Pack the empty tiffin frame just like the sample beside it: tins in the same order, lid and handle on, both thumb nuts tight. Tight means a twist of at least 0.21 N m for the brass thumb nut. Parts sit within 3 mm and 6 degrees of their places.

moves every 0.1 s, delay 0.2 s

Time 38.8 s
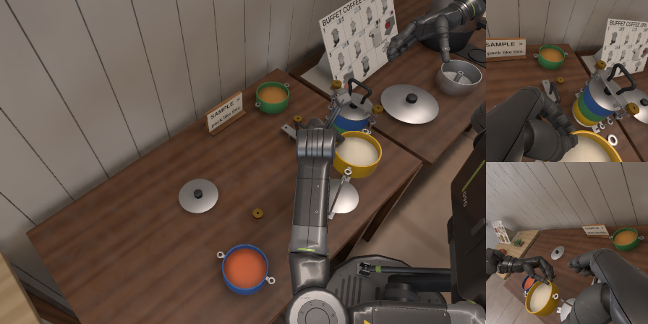C554 R603631425465539415413520545096t515488623i521606624m504606625r487607622l472604602e708642431 L558669393573564526552474419000t515461624i519449625m505447625r487449621l472451609e529652283

hold
hold
L499501498500500500500
L499504498501500500500
L499506498
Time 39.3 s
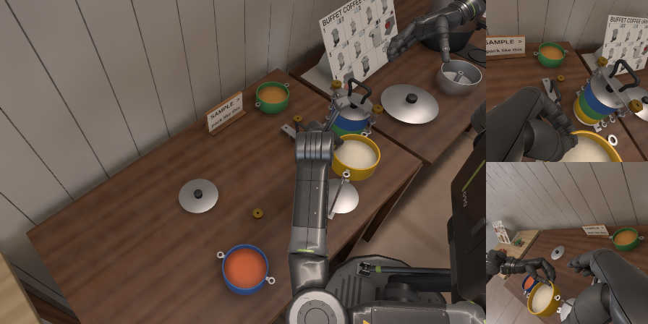C554 R603631425465539415413520545096t515488623i521606624m504606625r487607622l472604602e708642431 L558670393573564525551473418000t515461624i519449625m505447625r487449621l472451609e529652283

L499505499
L499506499
L499506499
hold
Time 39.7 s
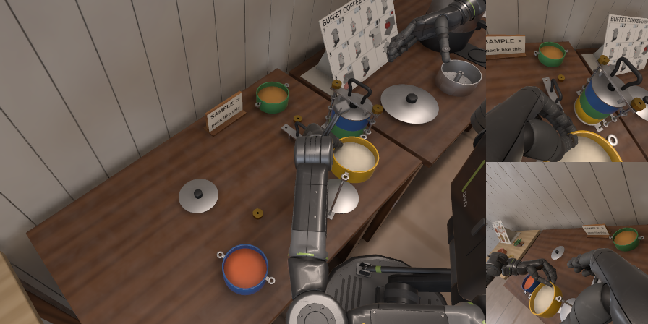C554 R603631424465539415413520545096t515488623i521606624m504606625r487607622l472604602e708642431 L558672393572564525551475418000t515461624i519449625m505447625r487449621l472451609e529654283

hold
hold
L499510499501501500500
L499523498
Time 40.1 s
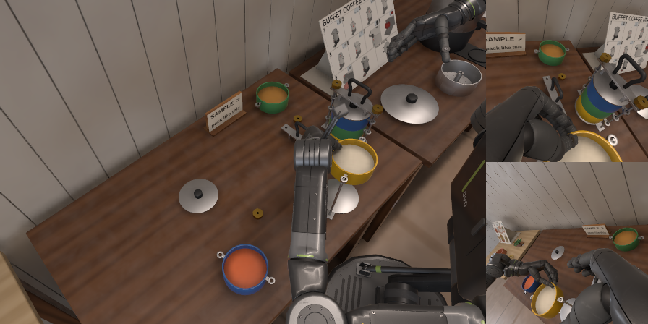C554 R603631425465539415413520545096t515488623i521606624m504606625r487607622l472604602e708642431 L558674393572564525551475418000t515461624i519449625m505447625r487449621l472451609e529655283

L499532498500501499500e504517497
L499533499e504516498
L499534499e505517498
L500534499e506518498
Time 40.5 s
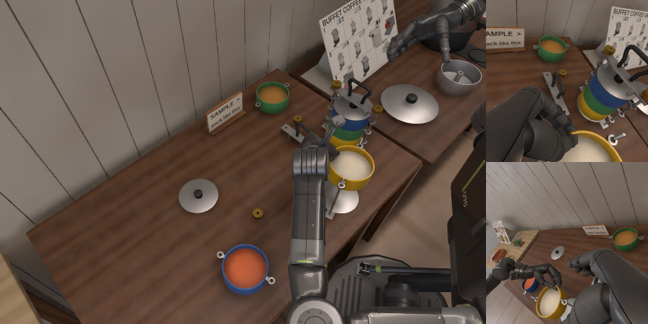C554 R603631425465539415413520545096t515488623i521606624m504606625r487607622l472604602e708642431 L558684392573564525550476417000t516461624i519449625m505447625r487449621l472451609e531662281

L500534499e506517499
L500533499e506517500
L499527499e505514500
L499522499e505511500
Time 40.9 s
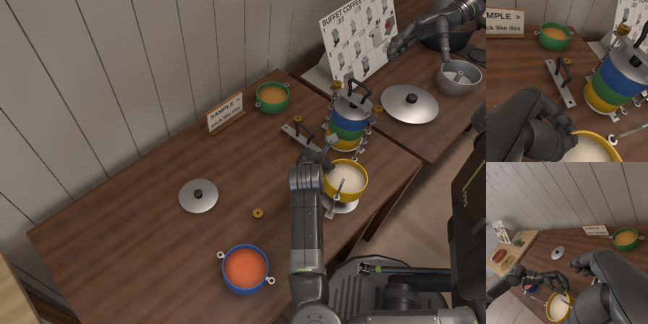C554 R603631425465539415413520545096t515488623i521606624m504606625r487607622l472604602e708642431 L558699392573564525550475417000t516461624i519449625m505447625r487449621l472451609e533669280

L499514499e503507501
L500509499e502504501
hold
hold
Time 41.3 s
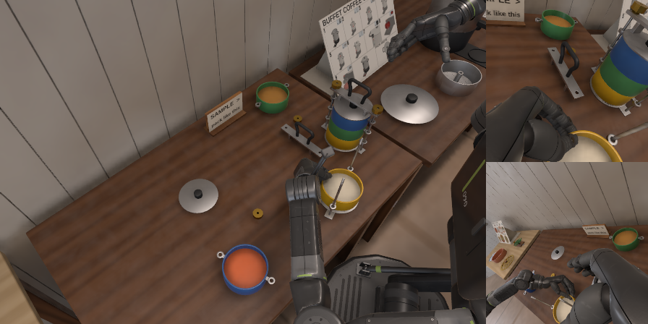C554 R603631425465539415413520545096t515488623i521606624m504606625r487607622l472604602e708642431 L558708392573564525550476417000t516461624i519449625m505447625r487449621l472451609e535673280

L499499499
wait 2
L500499500500500500500t504482493i500509496m500504498r500502499
Lt500499500i500501500m500501500r500501500
Lt500501500i500499500m500499500r500499500l500499500
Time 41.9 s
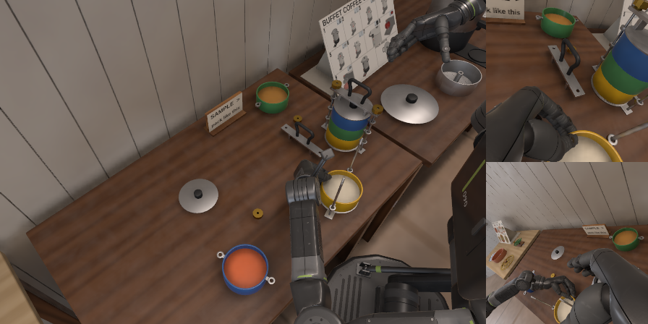C554 R603631425465539415413520545096t515488623i521606624m504606625r487607622l472604602e708642431 L558708392573564525550476417000t515461624i519449625m504447625r487449621l472451609e535673280

Lt500501500i500498500m500498500r500498500l500498500
Lt500501499m500497499r500497500l500497500
Lt501502500i500497500m500497500r500497500l500496500
Lt500508500i500490500m500492501r500489500l500490500
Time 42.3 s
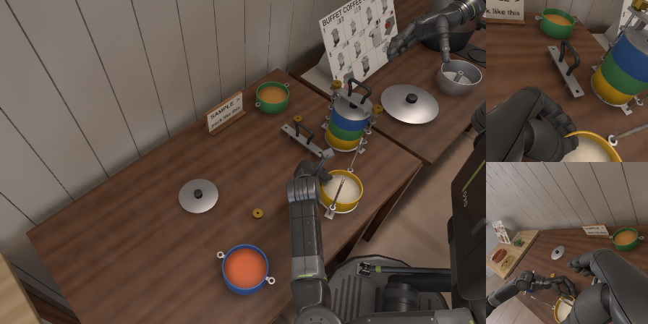C554 R603631425465539415413520545096t515488623i521606624m504606625r487607622l472604602e708642431 L558708393573564525550476417004t515464625i519446625m504444625r487447621l472449609e535673281

Li501490500m500492501r501491500l500487500
Lt500505500i501492500r500491500l500490500
Lr500496500l500492500
Li501499500r500498500
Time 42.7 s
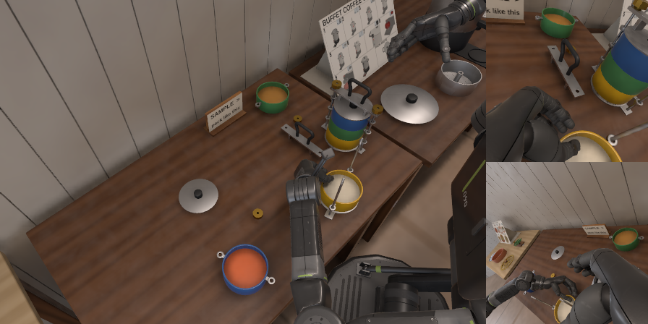C554 R603631425465539415413520545096t515488623i521606624m504606625r487607622l472604602e708642431 L558708392573564525550476417020t515471625i520437625m504436625r487437621l472437609e535673281

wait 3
L499499499
hold
L499493499
L499481499
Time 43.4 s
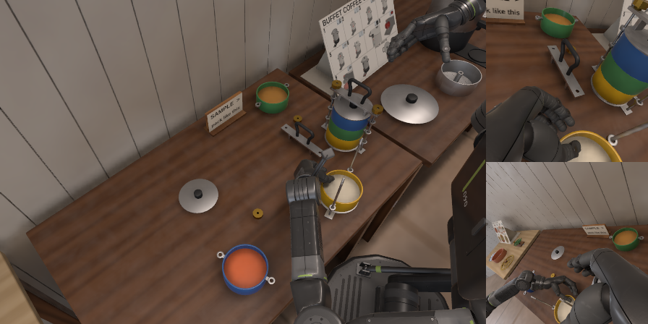C554 R603631425465539415413520545096t515488623i521606624m504606625r487607622l472604602e708642431 L558708392573564525550476417021t515471624i521436625m504435625r487435621l472432609e535673281

L499467499
L499455499
L499448499e490472503
L499445500e491469504
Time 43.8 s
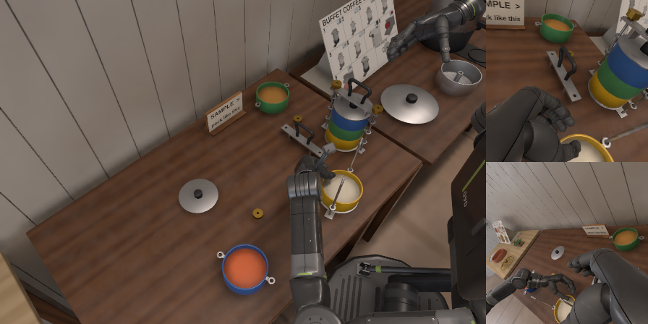C554 R603631425465539415413520545096t515488623i521606624m504606625r487607622l472604602e708642431 L558699392573564525550476417021t515471624i521436625m504435625r487435621l472432609e533668281

L500446500e492470505
L500448500e494472505
L500459499
L499470499
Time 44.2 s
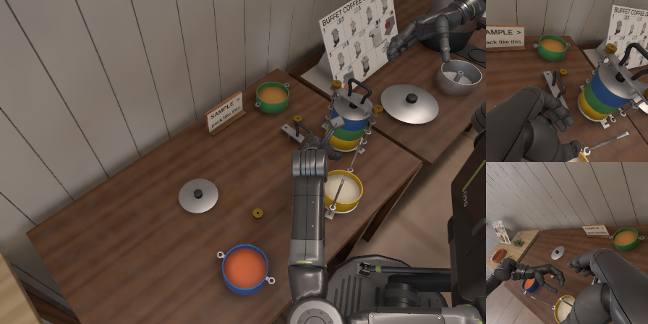C554 R603631425465539415413520545096t515488623i521606624m504606625r487607622l472604602e708642431 L558677392573564525550476417021t515471624i521436625m504435625r487435621l472432609e529655282

L499483499
hold
hold
hold
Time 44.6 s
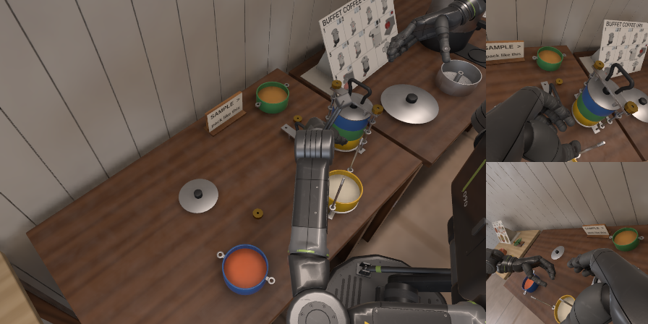C554 R603631425465539415413520545096t515488623i521606624m504606625r487607622l472604602e708642431 L558666392573564525550476417021t515471624i521436625m504435625r487435621l472432609e529651283

R490505506501500499500t500505501i500495501m500494500r500494500l500496502 L495497491501500500500
R479512515503501497500t500511501i500489501m500489500r500489500l500492504 L489495481501499500500
R467516523505502494500t500511501i500488501m500488500r500488500l500492504 L481492469501498501500
R459516528506503493500t500512500i500488500m500488500r500488500 L476490461501497501500
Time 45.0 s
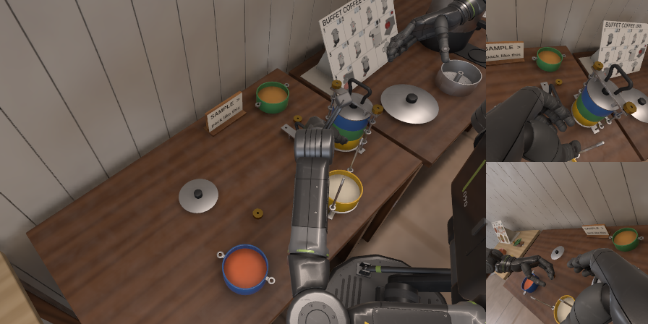C554 R601633426465540415413520545096t515491624i521602625m504603625r488603622l472602604e706640434 L557665390573564526550476417021t515471624i521436625m504435625r487435621l472432609e528651280

R454513531506503492500t500512500i500489500m500488500r500488500l501494503 L472488455501497501500
R453510531507504492500t500512500i500489500m500488500r500488500l501490503 L472489454501497501500e505497457
R452508532507504492500t500513500i500489500m500488500r500488500l500486502 L472488453501498501500e507496457
R453506532507504493500t500511500i500489500m500488500r500488500l500486501 L473487454502498501500e510498459
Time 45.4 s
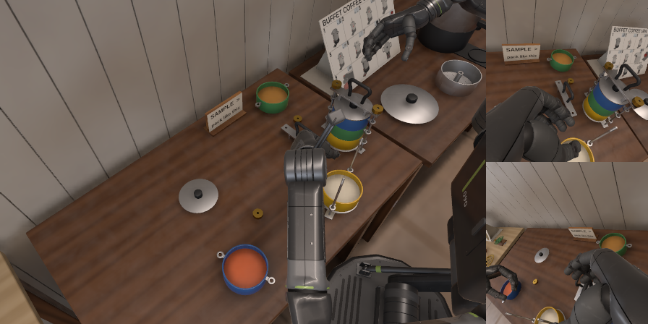C554 R584639439467550420417525550066t515506624i521586626m504587625r488587622l472594608e691633449 L547661374570565530554478419021t515471624i521436625m504435625r487435621l472432609e530651262

R453505533507504493500t500510500i500488500m500488500r500488500l500489500 L473487453502497501500e512498461
R454505532507504493500t500509500i500489500m500489500r500493500l500489500 L473488454501497501500e513497464
R454505532507503492500t500508500i500494500m500495500r500495500l500496500 L475489457501498501500
R453505533507503492500t500503500i500497500m500497500r500497500l500496500 L478490461501498501500
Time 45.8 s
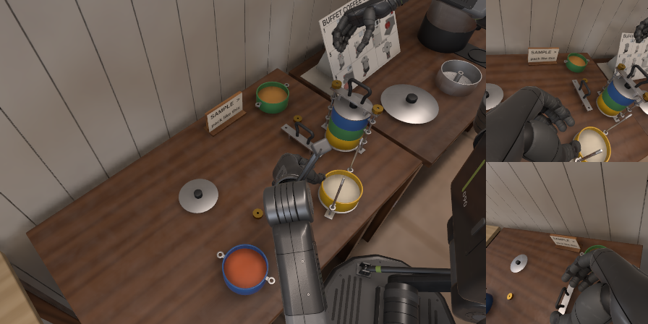C554 R564643453469561427422529556038t515520624i521572626m504572625r488572622l473576609e668635461 L535656355568565535558481421021t515471624i521436625m504435625r487435621l472432609e534649245

R452506533508504492500t500503500r500497500l500498500 L483492470
R453505532508504493500t500504499i500496499m500497499 L490494481500499500500
R454504532507504493500t500502500i500499500m500499500e436500499 L495497491
R454505532507504493500e436494494
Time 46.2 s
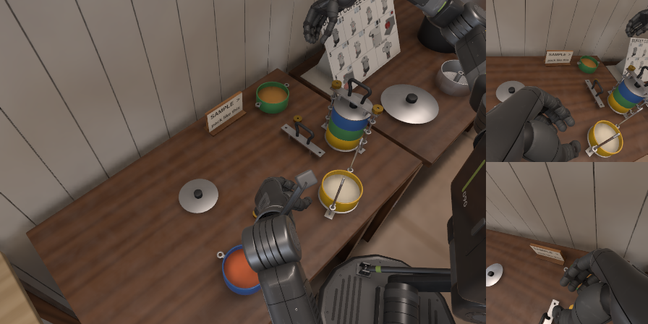C554 R545646467474571435428531562028t515525624i521568626m504568625r488568622l472571609e640641466 L527653341566566537561483422021t515471624i521436625m504435625r487435621l472432609e538649237

R456507530508503493500i500502500e439490489
R459513527507503493500e443489485
R467520522506503494500
R475527517505502496500
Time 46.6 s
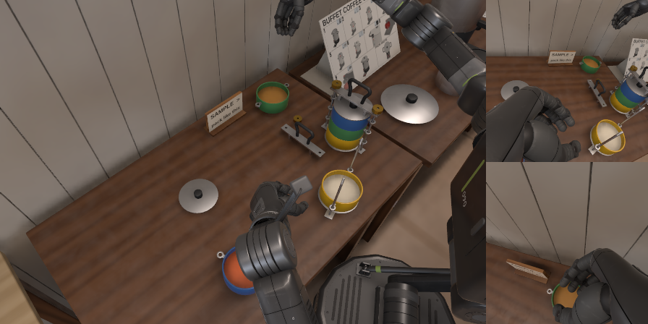C554 R526650481480579442434533568025t515527624i521567625m504567625r488568622l472570609e615637462 L526652340566566537561483423021t515471624i521436625m504435625r487435621l472432609e539649237

R484533512504502498500
R491534507
R497535503
R500533501501500500500
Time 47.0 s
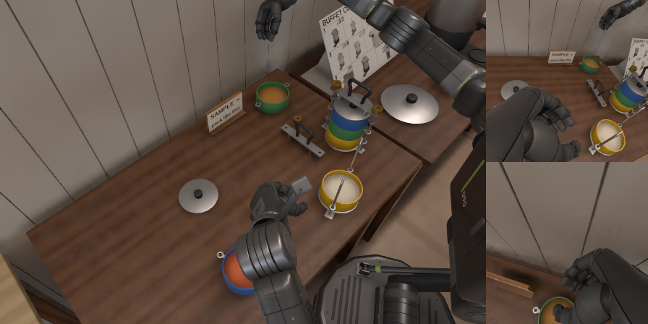C554 R516663488483583447438533571026t515527624i521567625m504567625r488568622l472570609e606639458 L526653340566566537561483423021t515471624i521436625m504435625r487435621l472432609e539649237

R501533500
R500534499
R500534498
R501533498
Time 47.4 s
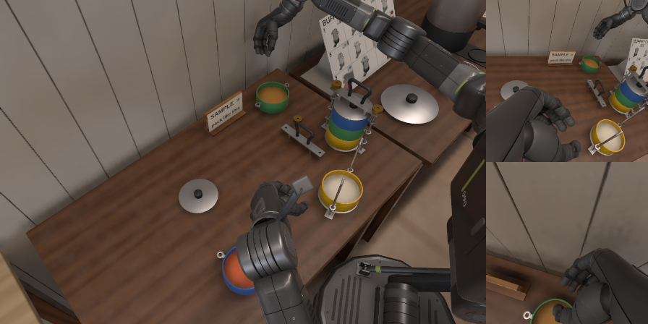C554 R516678488483584448438532572026t515527624i521567625m504567625r488568622l472570609e607647458 L526652340566566537561483423021t515471624i521436625m504435625r487435621l472432609e539649237

R501533499e504512500
R501533499
R501527499
R501519499
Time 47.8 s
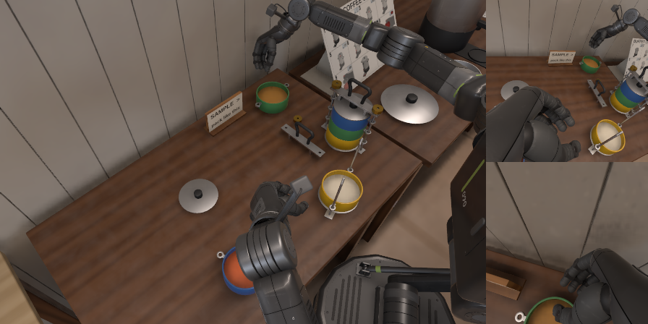C554 R516693488483584448438532571026t515527624i521567625m504567625r488568622l472570609e609652458 L526653340566566537561483423021t515471624i521436625m504435625r487435621l472432609e538649237

R501509499
L501499498
hold
hold
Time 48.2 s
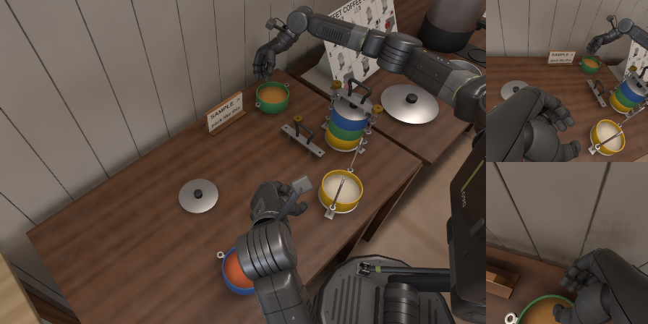C554 R516700488483583448438532572026t515527624i521567625m504567625r488568622l472570609e609655458 L526652340566566537561483423021t515471624i521436625m504435625r487435621l472432609e538649237

R500499499
hold
hold
hold
hold
